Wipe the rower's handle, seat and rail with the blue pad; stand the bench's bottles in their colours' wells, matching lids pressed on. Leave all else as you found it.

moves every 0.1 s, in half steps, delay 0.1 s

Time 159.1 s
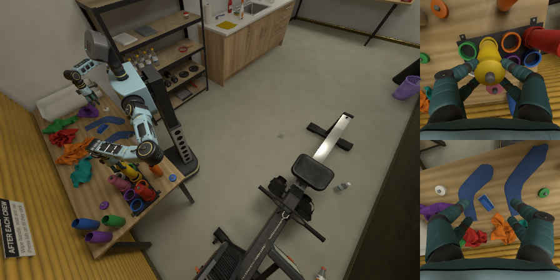C556 R266690480500600500554500416066t519459631i519541631m481541631r481458631e295637550 L354705347500600499554499416033t520524630i519475631m481475630r481524630e428642333

L501552499
L501552501
L501542501
L501534501
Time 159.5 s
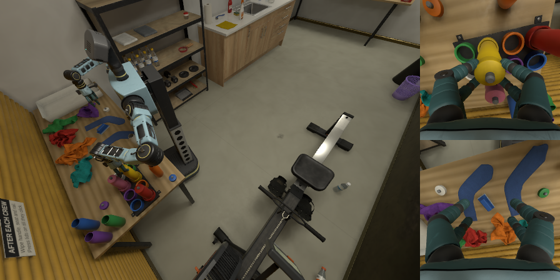C556 R266690479500600500554500416066t519459631i519541631m481541631r481458631e295637550 L353713347500600500554499416033t520524630i519475631m481475630r481524630e427644332

L501520501
hold
hold
hold
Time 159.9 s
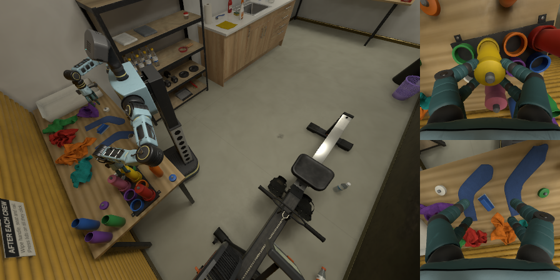C556 R266690480500600500554500416066t519459631i519541631m481541631r481458631e295637550 L353718347500600499554499416033t520524630i519475631m481475630r481524630e426645332

hold
Lt499479492i500534485m500533485r500467485
L504500499t500492498i500512497m500512497r500488497
Lt500501500i500499500m500499500r500501500
Lt500503500i500497500m500497500r500503500
Lt500505500i500496500m500496500r500505500
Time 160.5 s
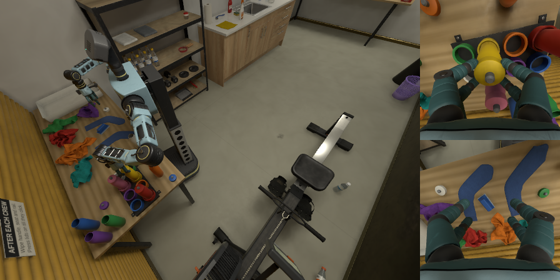C556 R266690480500600500554500416066t519459631i519541631m481541631r481458631e295637550 L353718347500600500554500416035t520525630i519473631m481473631r481526631e426645332

Lt499508501i500493500m500493500r500508500
Lt499509501i500493500m500492500r500508500
Lt499505501i500495500m500495500r500505500
Li500499500m500498500r500502500
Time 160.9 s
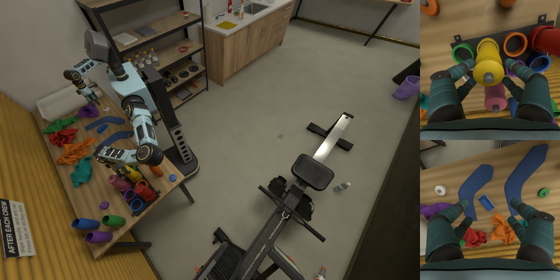C556 R266690479500600500554500416066t519459631i519541631m481541631r481458631e295637550 L353718347500600500554499416050t519533631i519467631m481467631r481533631e426645332

hold
Lm500501500
L501490501t500506500i500494500m500494500r500507500
L500472503
L494448509
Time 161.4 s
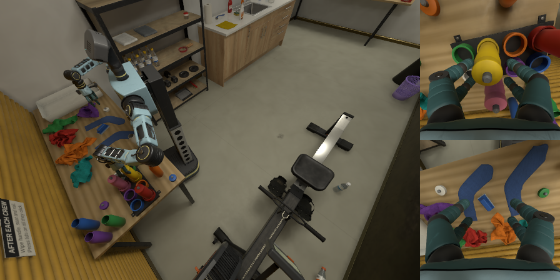C556 R266690480500600500554500416066t519459631i519541631m481541631r481458631e295637550 L353718347500600499554499416055t519536631i519465631m481465631r481535631e426645332

L483426520
L465422541
L441436565
L421460585
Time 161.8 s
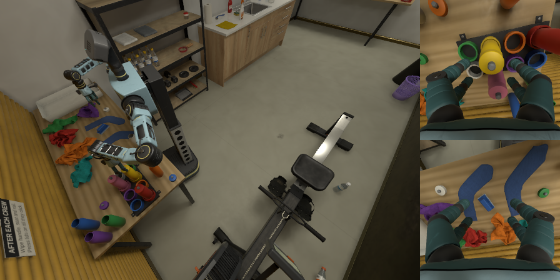C556 R266690480500600500554500416066t519459631i519541631m481541631r481458631e295637550 L352710348500600499554499416064t519540631i519460631m481460631r481541631e425645331

L407486597500502500500
L405508603
L405522605
L407532605e353568529
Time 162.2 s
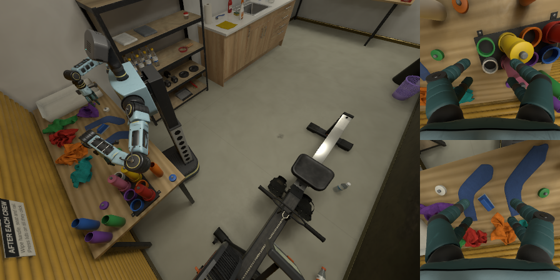C556 R266690479500600500554500416066t519459631i519541631m481541631r481458631e295637550 L338704363501600499554499416065t519541631i519460631m481460631r481541631e405659329

L407538605e360554539
L407542603e366532542
L409544601e372522550
L410550600
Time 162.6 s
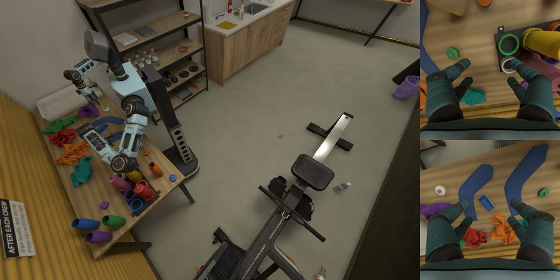C556 R266690480500600500554500416066t519459631i519541631m481541631r481458631e295637550 L324709377501600499554499416065t519541631i519460631m481460631r481541631e382669334

L413556597
L417568593
L423580587
L431594575
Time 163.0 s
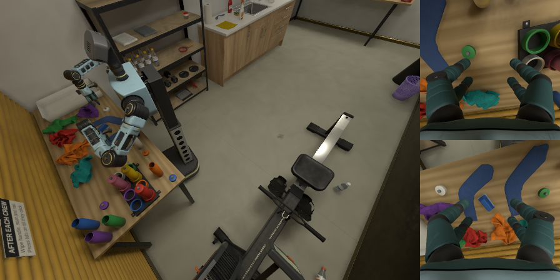C556 R266690480500600500554500416066t519459631i519541631m481541631r481458631e295638550 L308718395501600499554498416065t519541631i519460631m481460631r481541631e364673344

L442608564
L455616548
L472616531
L485604518
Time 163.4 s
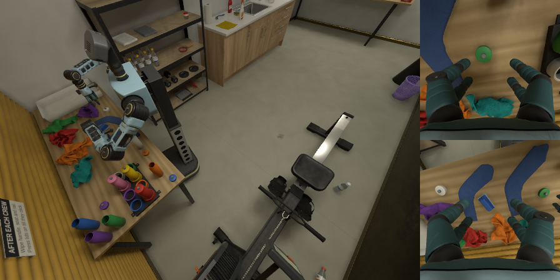C556 R266690480500600500554500416066t519459631i519541631m481541631r481458631e295638550 L298732405502600499554498416065t519541631i519460631m481459631r481541631e355679356

L494584506
L500560500
hold
hold
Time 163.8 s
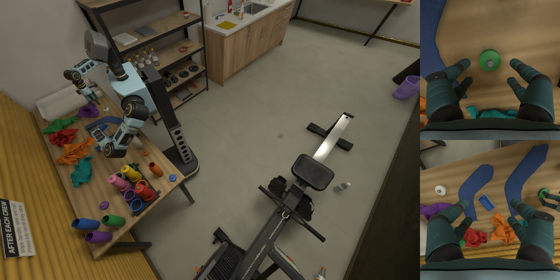C556 R266690480500600500554500416066t519459631i519541631m481541631r481458631e295638550 L295748408501600499554499416065t519541631i519460631m481459631r481541631e354683362

hold
hold
hold
L503500500
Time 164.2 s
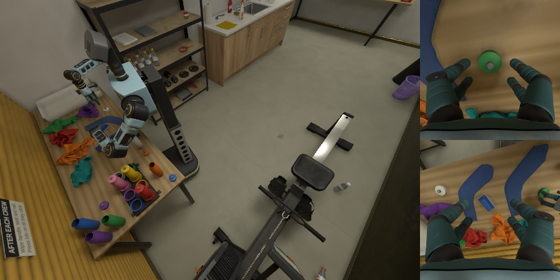C556 R266690480500600500554500416066t519459631i519541631m481541631r481458631e295638550 L295750408500600499554499416065t519541631i519460631m481459631r481541631e355683362

L503506500t500495500i500505500m500505500r500494500
L503518500
L501532499t500495500i500505500m500505500
L503544497t500495500i500505500m500505500r500495500
L503546497t500495500i500505500m500505500r500495500
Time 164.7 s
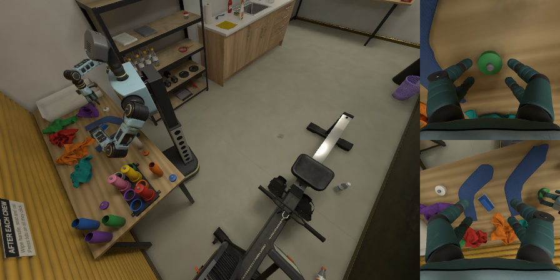C556 R266690480500600500554500416066t519459631i519541631m481541631r481458631e295638550 L295752408500600499554499416057t519536631i519463631m481463631r481537631e355684363

L503542497t500495500i500505500m500505500r500495500
L503532497t500495500i500505500m500505500r500495500
Lt500495500i500505500m500505500r500495500
L503508500t500495500i500505500m500505500r500495500
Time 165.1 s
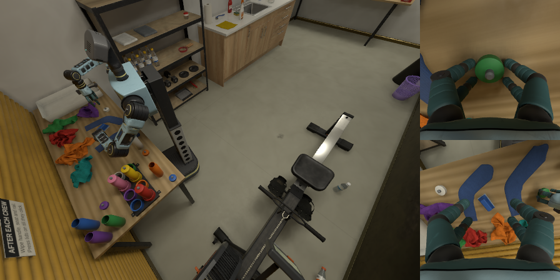C556 R266690480500600500554500416066t519459631i519541631m481541631r481458631e295638550 L295760408500600499554499416045t519530631i519469631m481469631r481531631e355686365

Lt500495500i500505500m500505500r500495500
Lt499500500i500499500m500499500r500495500
Lt500489497i500517496m500516496r500484496
Lt500478492i500534487m500533487r500468487
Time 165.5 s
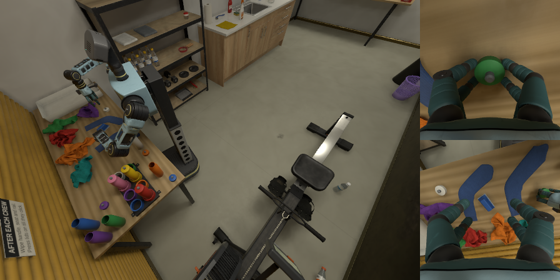C556 R266690480500600500554500416066t519459631i519541631m481541631r481458631e295638550 L295761408500600499554499416039t519527631i519471631m481471631r481527631e355686365

Lt500474489i500540481m500540481r500463482
Lt499478492i500534485m500534486r500468486
L504492496t499475489i500539480m500539481r500462481
L504476487t499474489i500541479m500541479r500461479
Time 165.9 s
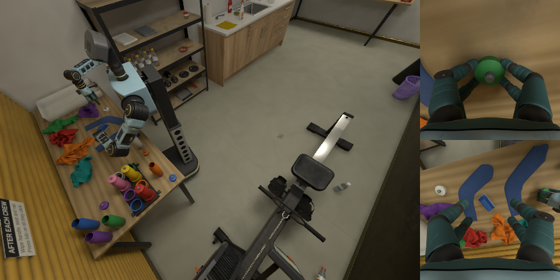C556 R266690480500600500554500416066t519459631i519541631m481541631r481458631e295638550 L295761408500600499554499416034t519524630i519474631m481474630r481525630e356686365

L505458469t499472488i500542477m500542477r500459478
L511444441
L516438412
L522436390
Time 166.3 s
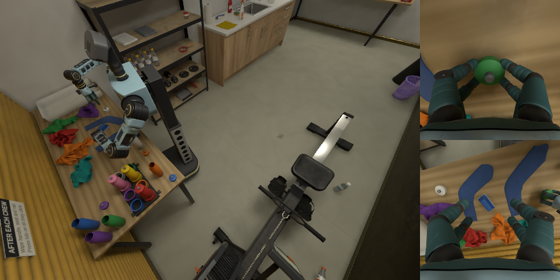C556 R266690480500600500554500416066t519459631i519541631m481541631r481458631e295638550 L296756404500600499554499416033t519524630i519474631m481474630r481524630e357685361

L525440375
L523442368
L524446364
L526448363
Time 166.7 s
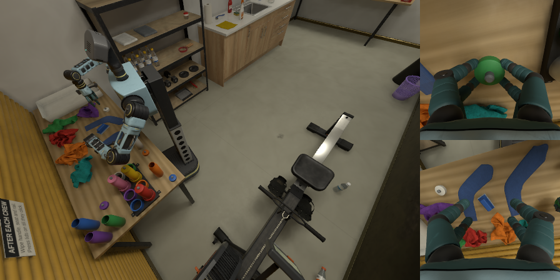C556 R266690480500600500554500416066t519459631i519541631m481541631r481458631e295638550 L299746386500600500554500416033t519524630i519474631m481474630r481524630e365680348

L529452363
L530452364
L534452363
L536452364t499475490i500540480m500539480r500462481
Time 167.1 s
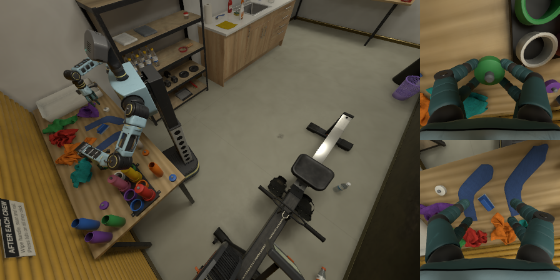C556 R266690480500600500554500416066t519459631i519541631m481541631r481458631e295638550 L302738364500600500554500416033t519524630i519474631m481474630r481524630e374673339

L540450365t499481493i500532486m500532486r500470487
L543450365t499481494m500531487r500471488
L549452368i500532487
L550452370
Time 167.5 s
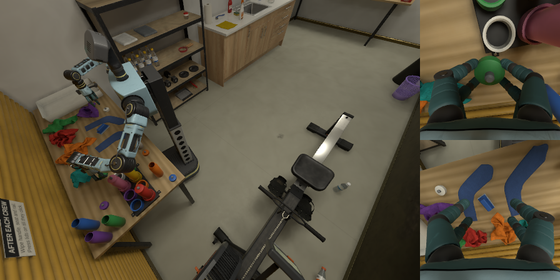C556 R266690480500600500554500416066t519459631i519541631m481541631r481458631e295638550 L308731343500600500554500416034t519524630i519474631m481474630r481525630e384667332

L554452371r500470487
L557450371
L561450375e542462486
L564452375e538460487
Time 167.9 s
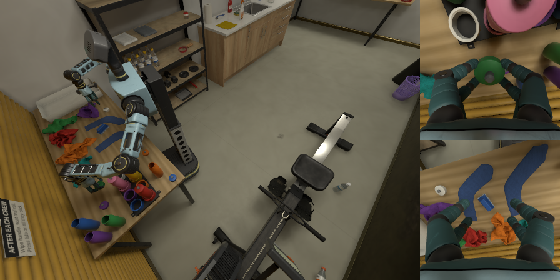C556 R266690480500600500554500416066t519459631i519541631m481541631r481458631e295638550 L316723322500600500554500416034t519524630i519474631m481474630r481525630e392662329

L567452378
L570452378
L571452379
L571452379
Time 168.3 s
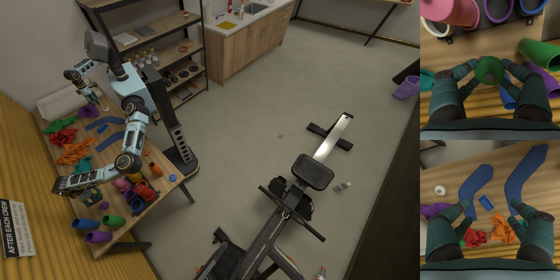C556 R266690479500600500554500416066t519459631i519541631m481541631r481458631e295638550 L326716302500600500554500416034t519524630i519474631m481474630r481525630e398656327

L568454385t499478492i500536483m500535484r500466484
L563458393t499475490i500539480m500539481r500463481
L553466409t499472488i500543476m500542477r500459477
L542476429
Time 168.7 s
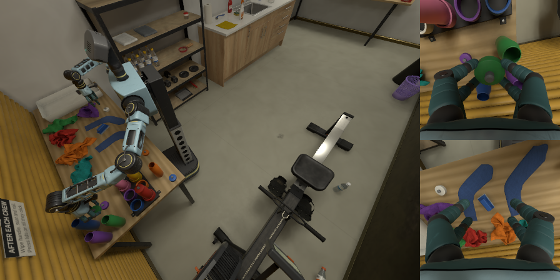C556 R266690479500600500554500416066t519459631i519541631m481541631r481458631e295638550 L335710285500600500554500416034t519524630i519474631m481474630r481525630e400652327

L529486453t499473488
hold
Lt499475490i500539479m500539480r500462480
Lt499477491i501537481m501537482r501465482
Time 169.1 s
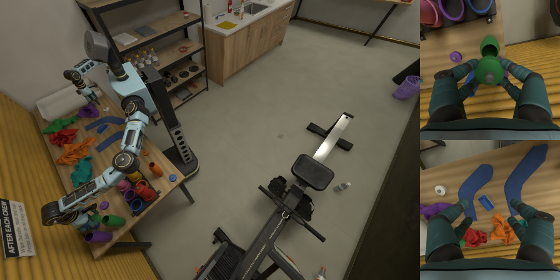C556 R266690479500600500554500416066t519459631i519541631m481541631r481458631e295638550 L342706274500600500554500416033t519524630i519474631m481474630r481524630e398651326

hold
L501498501i501537482
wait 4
L501498504
hold
hold
hold
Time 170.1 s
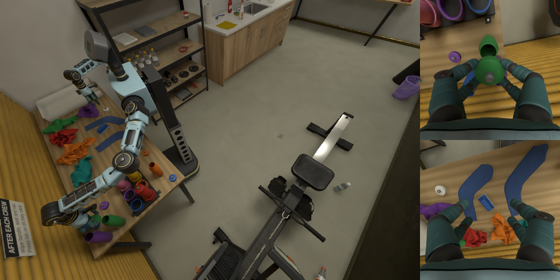C556 R266690479500600500554500416066t519459631i519541631m481541631r481458631e295638550 L342706273500600499554499416033t519524630i519474631m481474630r481524630e398651326

L506514508
L511532514
L517546517
L519552518
L514552514
